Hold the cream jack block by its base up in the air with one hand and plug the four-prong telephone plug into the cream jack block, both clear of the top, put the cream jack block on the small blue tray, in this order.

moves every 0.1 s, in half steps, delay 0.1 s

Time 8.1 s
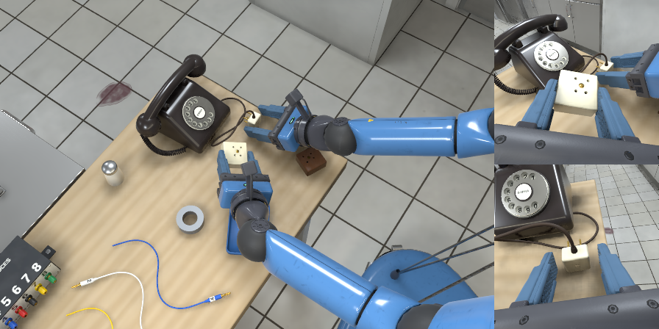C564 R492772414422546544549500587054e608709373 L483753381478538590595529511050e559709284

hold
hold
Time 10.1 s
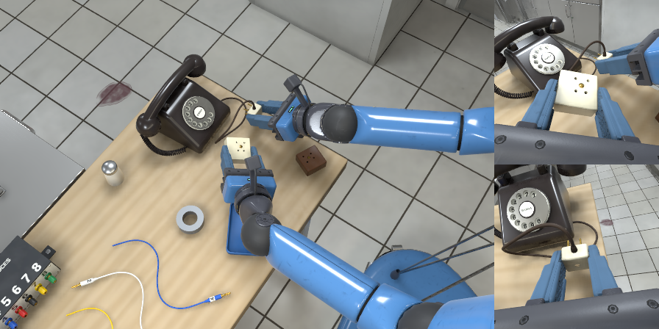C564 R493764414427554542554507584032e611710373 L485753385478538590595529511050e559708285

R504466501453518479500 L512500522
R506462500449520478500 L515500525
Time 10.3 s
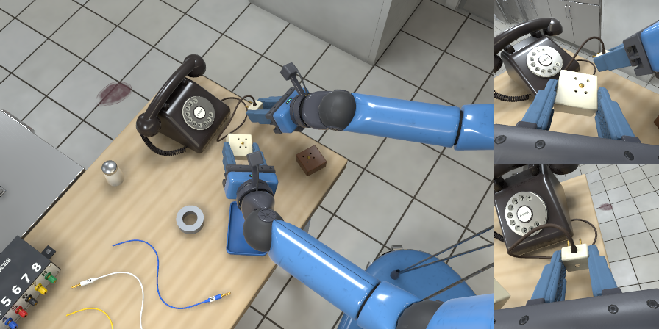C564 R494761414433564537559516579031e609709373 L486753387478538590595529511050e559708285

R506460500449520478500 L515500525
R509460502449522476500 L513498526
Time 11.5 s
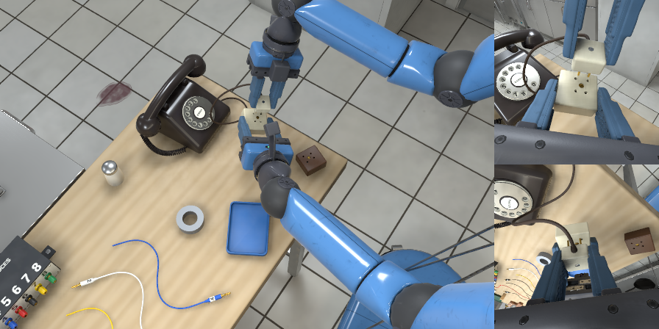C564 R497742404476590464595530513031e582699390 L493753401478538590595529511050e557707291

hold
hold
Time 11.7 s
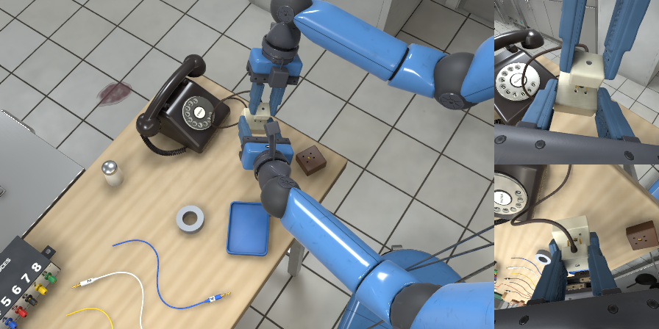C564 R497744402477590462595529512031e582699389 L493753401478538590595529511050e557707291

R500498500
hold
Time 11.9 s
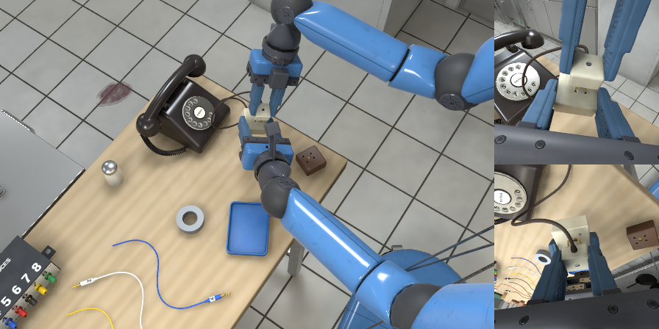C564 R497744401477590463595530512031e582699389 L493753401478538590595529511050e557707291

hold
R500502502
R500506502500498502500
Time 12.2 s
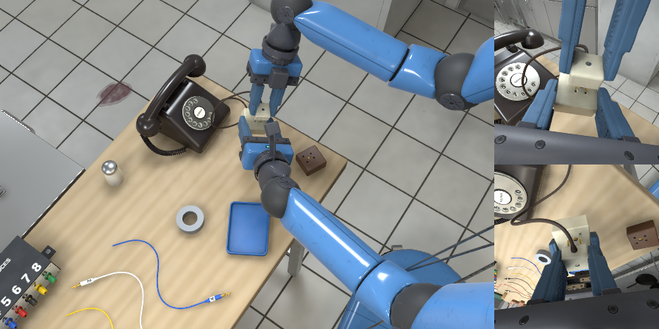C564 R497744402477590463595530512031e582699389 L493753401478538590595529511050e557707291

R499508502499498502500
R499508502
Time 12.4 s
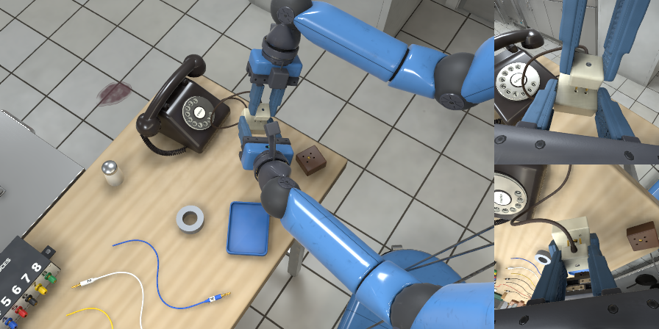C564 R497744402476590463595530512031e583699389 L493753401478538590595529511050e557707291

R498506500
R496508501
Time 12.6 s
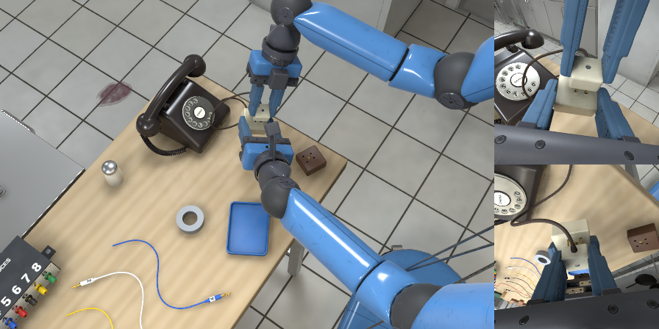C564 R497745402476589462594530512031e582699389 L493753401478538590595529511050e557707291

R496508501 L502498500
hold
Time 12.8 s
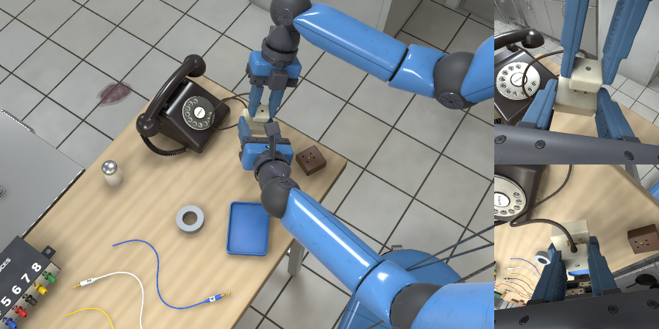C564 R496746402476589461595530512031e582699390 L493753401478538590595529511050e557707291

L504496499502502500500
hold
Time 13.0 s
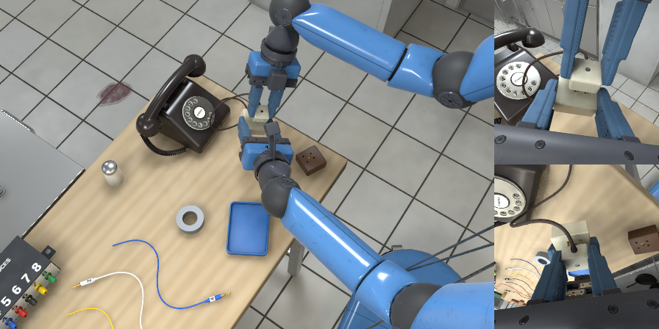C564 R496746402476589461595530512031e582699390 L493753401477538590595529512050e557707291

hold
R498506500
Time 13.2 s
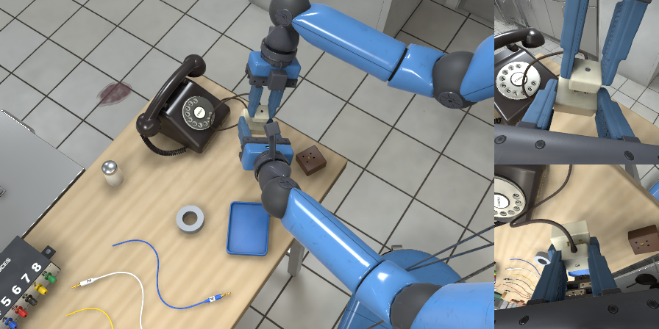C564 R496746402476589461595530512031e582699390 L493753401477538590595529512050e557707291

R496512501
R494518501
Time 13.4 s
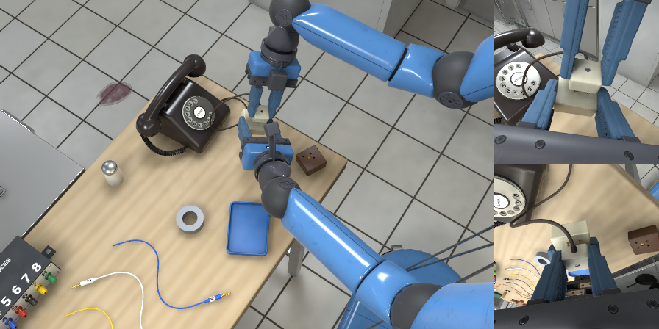C564 R496747402476589461595530512031e582699390 L493753401477538590595529512050e557707291

R494520501
R492520502
